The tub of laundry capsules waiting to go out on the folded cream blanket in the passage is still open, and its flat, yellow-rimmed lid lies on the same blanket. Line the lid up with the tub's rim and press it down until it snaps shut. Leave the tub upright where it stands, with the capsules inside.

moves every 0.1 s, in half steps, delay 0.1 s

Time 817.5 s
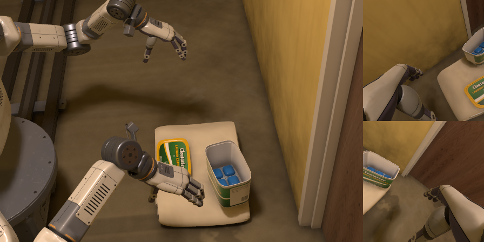C546 R475772445500600500600500507096t515488623i521606624m504606625r487607622l472604602e401744378 L466761569500600500400500493096t515512623i521394624m504394625r487393622l472396602e389765605

hold
Lt500501499i500498499
Lt500508497i500491496m500495498r500498499
Lt499515492i500484491m500490494r500492495l499495497
Lt501520487i500479485m500482487r500485490l499489492
Lt501517487i500484488m500482486r500483488l498483485
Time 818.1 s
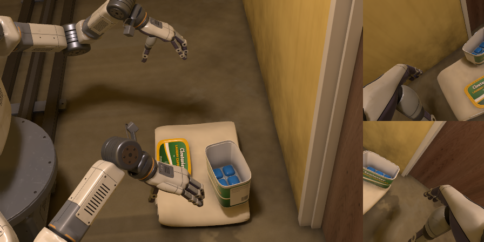C546 R475772445500600500600500507096t515488623i521606624m504606625r487607622l472604602e401744378 L466761569500600500400500493096t515520620i521388622m504389623r487390620l472394602e389765605

Lt500510491i500490490
Li500495494m500493494r500492494
Lt499501498m500497498r500494495l499496495
Lt500499501i500501501m500500501r500498499l500498498
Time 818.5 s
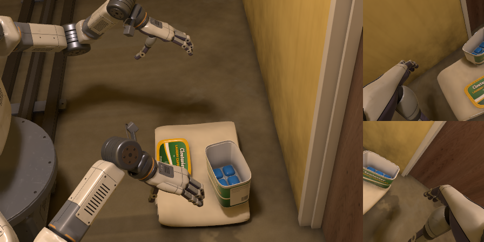C546 R475772445500600500600500507096t515488623i521606624m504606625r487607622l472604602e401744378 L466761569500600500400500493096t515536607i521371608m504371609r487373608l470379588e389765605

L500512492t500492508i500511510m500512510r500507505l502505505
L501530478t500488510r500511509
L500550464t500491506i500503501m500502500r500506505l501503504
L501566452t500482507i500508502m500503500r500505504l500503503
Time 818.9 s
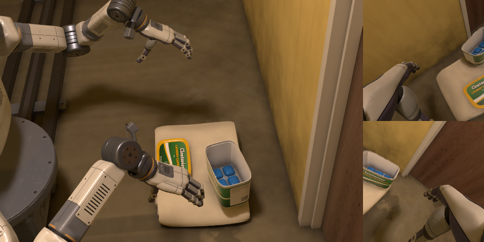C546 R475772445500600500600500507096t515488623i521606624m504606625r487607622l472604602e401744378 L466763567500600500400500493096t515529614i521379615m504379616r487377611l471382591e389766604

L501576444498500498500t500501498i500503502m500502502
L502584436i500501502m500503503
L502586434t500508497i500499501m500502503
L502588432500500498500m500501501
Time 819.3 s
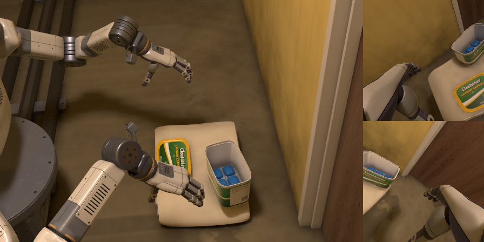C546 R475772445500600500600500507096t515488623i521606624m504606625r487607622l472604602e401744378 L466779556501600499400501493096t515524616i521383617m504381617r487382615l472385594e386774598

L502588432t500500501
L500588434t500496502i500504502m500502501
L500590436498500498500t500498501i500501500m501500500
L501590438i500499500m500499500
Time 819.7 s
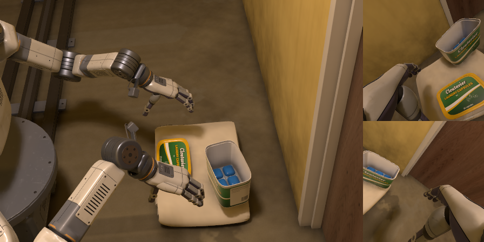C546 R475772445500600500600500507096t515488623i521606624m504606625r487607622l472604602e401744378 L467797542501600499400501493096t515525616i521383618m504382619r487382615l472385594e383782589

L501586446i500498499m500499500
L500576458
L500564472
L501550484
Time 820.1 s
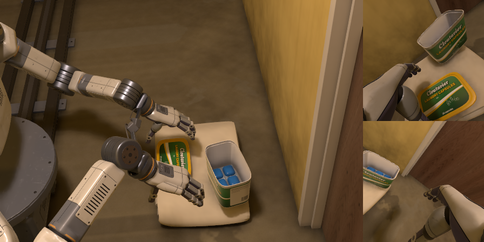C546 R475772445500600500600500507096t515488623i521606624m504606625r487607622l472604602e401744378 L467815530502600498400502493096t515524617i521383617m504382619r487382615l472385594e379788581

L500532492
L500514498
hold
hold
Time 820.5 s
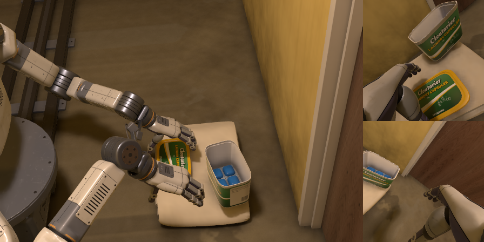C546 R475772445500600500600500507096t515488623i521606624m504606625r487607622l472604602e401744378 L467822528502600498400502493096t515524617i521383617m504382619r487382615l472385594e377790579

L500526500e494502504
L500552500e488506501
L498558500500500500500e486508499
L500546500
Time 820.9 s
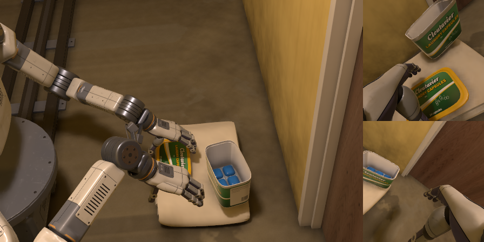C546 R475772445500600500600500507096t515488623i521606624m504606625r487607622l472604602e401744378 L467828528502600498400502493096t515524617i521383617m504382619r487382615l472385594e377791579

L500534500
L500526500t500497502i500506504m500507504r500506504l500506504
Lt500488506i500512507m500512506r500511507l500511508
L498506500t500495502i500502501m500502501r500506503l500505504
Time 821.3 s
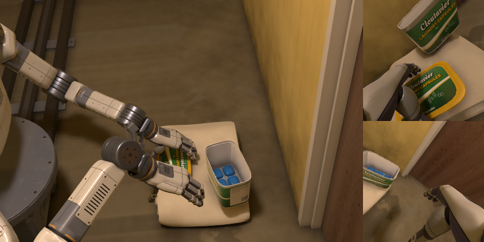C546 R475772445500600500600500507096t515488623i521606624m504606625r487607622l472604602e401744378 L467835528503600498400503493096t515523617i521384618m504383619r487383616l472387596e375792578

Lt500494502i500500499m500502500r500502501
L498504502
L500498502t501494502i500501500m500503501r500501501l500502501
Lt500494502i500502501m500504501r500502501
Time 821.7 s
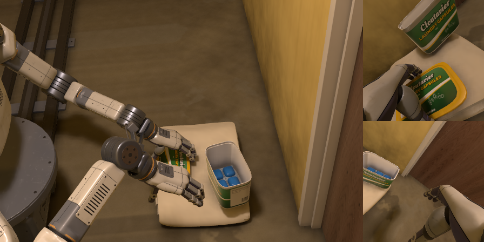C546 R475772445500600500600500507096t515488623i521606624m504606625r487607622l472604602e401744378 L467836528503600498400503493096t515518619i521388620m504385621r487389620l472392600e375792578

L502496500
L500494500i500502501m500502501r500502501l500501501
L500488500t500496501
L500480500m500501501
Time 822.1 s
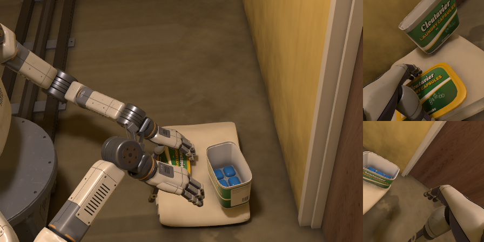C546 R475772445500600500600500507096t515488623i521606624m504606625r487607622l472604602e401744378 L467835528503600498400502493096t515515621i521390621m504389622r487390620l472394601e375792578

L500468500t500497501i500502501r500503501l500501501
L500462500i500503501
L500474500
L500490500t499497501m500502501
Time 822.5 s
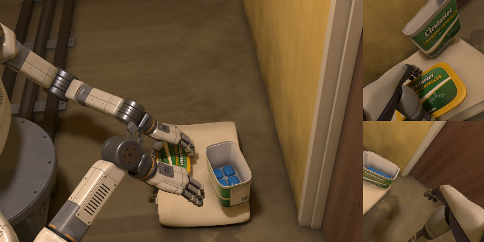C546 R475772445500600500600500507096t515488623i521606624m504606625r487607622l472604602e401744378 L467829528503600498400503493096t516514621i521390621m504389622r487390621l472395602e376791579

hold
Lt498497501
L500496500m500501500r501503501
L500476500
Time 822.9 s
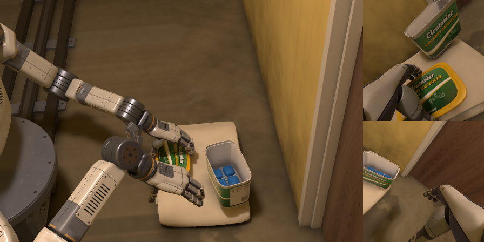C546 R475772445500600500600500507096t515488623i521606624m504606625r487607622l472604602e401744378 L467828528502600498400502493096t515514622i521390621m504390623r487391621l472395602e376791579

L502452500
L506428498i500503501r500503501
L510414493
L523408483500496500500e551474485
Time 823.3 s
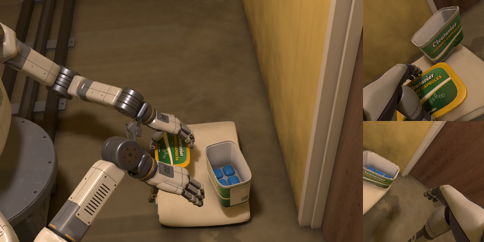C546 R475772445500600500600500507096t515488623i521606624m504606625r487607622l472604602e401744378 L468816528503600498400503493096t515514622i521390621m504390623r487391621l472395602e379790579

L537412474500492500500
L560434459500488500500
L577460448500488502500
L585482443500488502500
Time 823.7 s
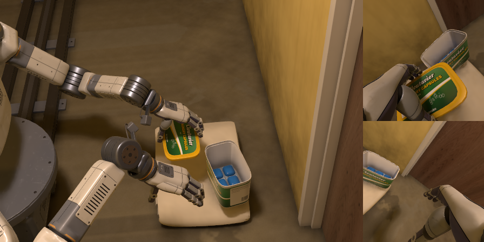C546 R475772445500600500600500507096t515488623i521606624m504606625r487607622l472604602e401744378 L477801521503600498401502487096t515514622i521390621m504390623r487391621l472395602e391784573

L587496441500486500500
L592508439500486498500
L587512441500488498500e556438427
L579512446500488498500e557424443
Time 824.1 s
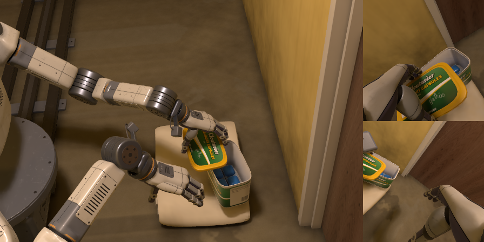C546 R475772445500600500600500507096t515488623i521606624m504606625r487607622l472604602e401744378 L496800509502600498403501478096t515514622i521390621m504390623r487391621l472395602e405774555

L567510456498490498500e551422453
L552508469498494498500e536436460
L537508480e524452469
L521506489
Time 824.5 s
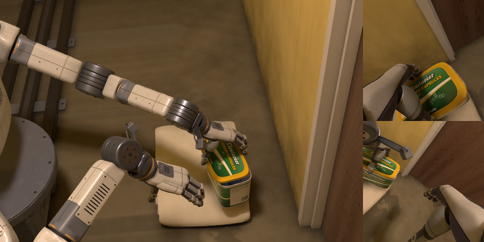C546 R475772445500600500600500507096t515488623i521606624m504606625r487607622l472604602e401744378 L509802500502600498404501472096t515514622i521390621m504390623r487391621l472395602e415759544

hold
hold
hold
hold
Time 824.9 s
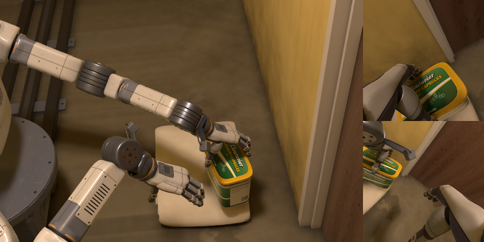C546 R475772445500600500600500507096t515488623i521606624m504606625r487607622l472604602e401744378 L510802499502600498404502472096t515514622i521390621m504390623r487391621l472395602e417755542

L500506500
L500512500500498500500e504496498
L500516498e504492498
L502516500e504492500
L500516500e502498500
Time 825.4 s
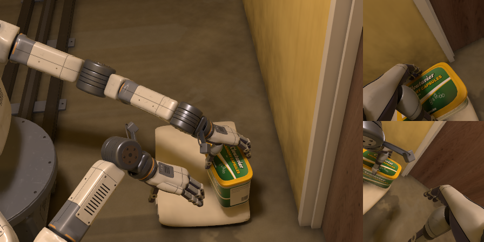C546 R475772445500600500600500507096t515488623i521606624m504606625r487607622l472604602e401744378 L510804499502600498404502471096t515514622i521390621m504390623r487391621l472395602e417755541

L500514502e504500500
L500510500e502498500
Lt500497500
hold
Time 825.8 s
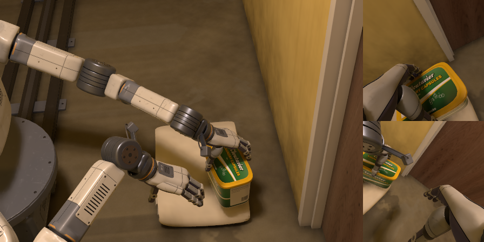C546 R475772445500600500600500507096t515488623i521606624m504606625r487607622l472604602e401744378 L510807499503600498404502471096t515514622i521390621m504390623r487391621l472395602e417754542

hold
Lt500494501i500505502m500502500r500504501
L498508502t500483504i500510504m500505501r500505501
L498512502t500471504i500517505m500509502r500507502
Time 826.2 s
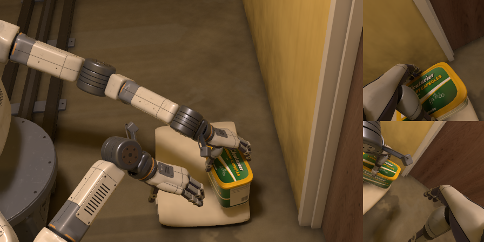C546 R475772445500600500600500507096t515488623i521606624m504606625r487607622l472604602e401744378 L510807499503600498404502471096t515514621i521390621m504390623r487391621l472395602e417754542

L496518502500500502500t500469504i500518505
L496522502t500468504i500519505m500509502l500501501
L494524502r501507502
L494524502
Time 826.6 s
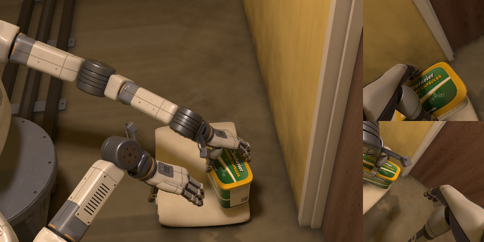C546 R475772445500600500600500507096t515488623i521606624m504606625r487607622l472604602e401744378 L510808499503600498404502472096t515512622i521391622m504391623r487391621l472395602e417755542

L494524502
L494526504
L494526504
L494528504
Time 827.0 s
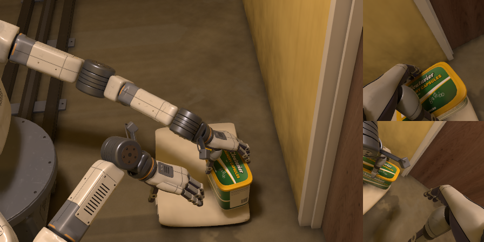C546 R475772445500600500600500507096t515488623i521606624m504606625r487607622l472604602e401744378 L510810499503600498404502472096t516512623i521390622m504390623r487390621l472397603e416756542

L494528502
L494530502
L494530504
L492532504t500467503i499519505r500507502
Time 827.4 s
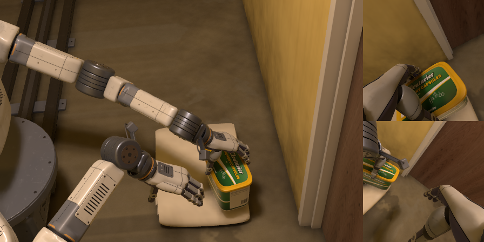C546 R475772445500600500600500507096t515488623i521606624m504606625r487607622l472604602e401744378 L510811499503600498404502472096t516512623i521390622m504390623r488390621l472397603e416756542

L492536504
hold
hold
hold
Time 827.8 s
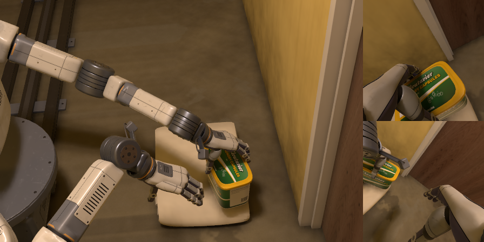C546 R475772445501600500600499507096t515488623i521606624m504606625r487607622l472604602e401744378 L510809499504600498404504472096t515512623i520388621m503389623r487389620l472397603e416756542

hold
hold
L498526504t500474503i500517505m501509502r501506502
L504506502t500490502i500506502m500503501r500502501e510480497
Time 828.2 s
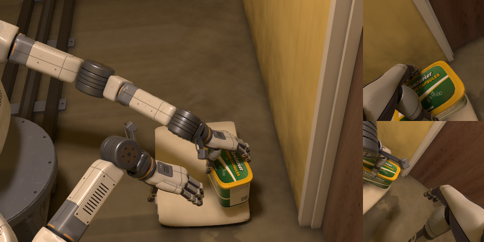C546 R475772445500600500600500507096t515488623i521606624m504606625r487607622l472604602e401744378 L510809499505600498404504472096t515511623i520388621m503389623r487389620l472397603e416756542

L506500502t500501500i500499500m500499500r500499500e512476499
L504496502t500503499i500497498m500497498r500497498l500498499e508480502
L498482500t500504499i500496497m500495496r500496497l500496497e509480511
L498462502t500511494i501488490m500488491r500490493l500488491e513474523
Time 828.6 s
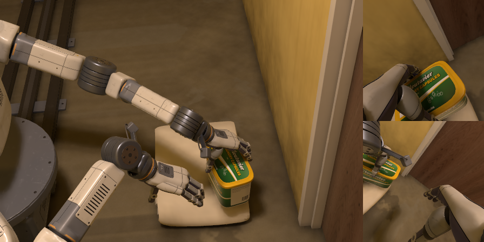C546 R475772445500600500600500507096t515488623i521606624m504606625r487607622l472604602e401744378 L510808499502600498404502471096t515515622i520386620m503387623r487388620l472397603e418753543

L490440503t499512492i501493495m500493495r501495496e516468539
L480428507t499507495i501500500m501500500e517462551
L461422512t500501499i500505504l499496497e510468569
L445426517l499497497
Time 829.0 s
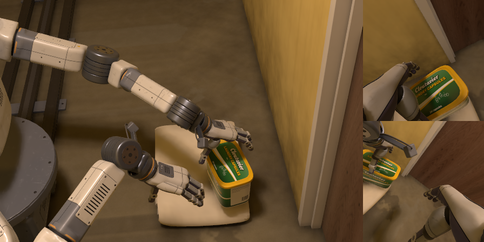C546 R475772445500600500600500507096t515488623i521606624m504606625r487607622l472604602e401744378 L508797500502600498404502471096t515526615i521378614m504379616r487381614l473388597e421747550

L435440520t500499501
L431454522
L439472521t500499500i500501500
L451484515
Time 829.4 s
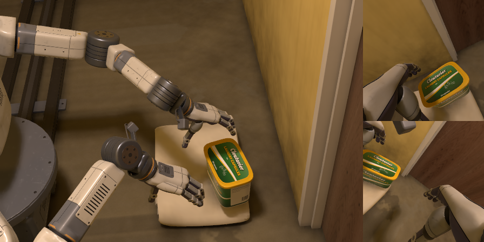C546 R475772445500600500600500507096t515488623i521606624m504606625r487607622l472604602e401744378 L495784504503600498404502471096t515524617i521382617m504382618r488381614l473388597e420745565

L471492508
hold
hold
hold
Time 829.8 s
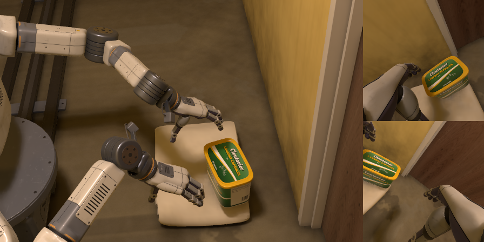C546 R475772445500600500600500507096t515488623i521606624m504606625r487607622l472604602e401744378 L489782506502600498404502471096t515523616i521383617m504382618r488381614l473388597e419746570

L500500500
hold
hold
hold
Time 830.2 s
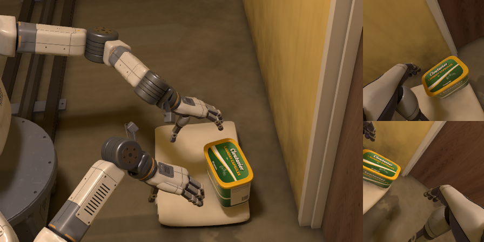C546 R475772445500600500600500507096t515488623i521606624m504606625r487607622l472604602e401744378 L489782506502600498404501471096t515523616i521383617m504382618r488381614l473388597e419746570

hold
hold
hold
hold
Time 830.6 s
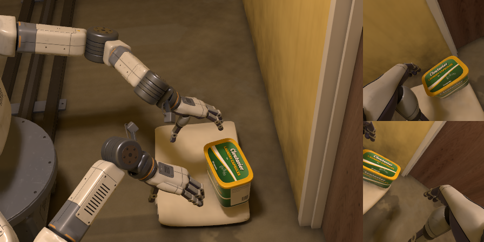C546 R475772445500600500600500507096t515488623i521606624m504606625r487607622l472604602e401744378 L489782506502600498404501471096t515523616i521383617m504382618r488381614l473388597e419746570

done
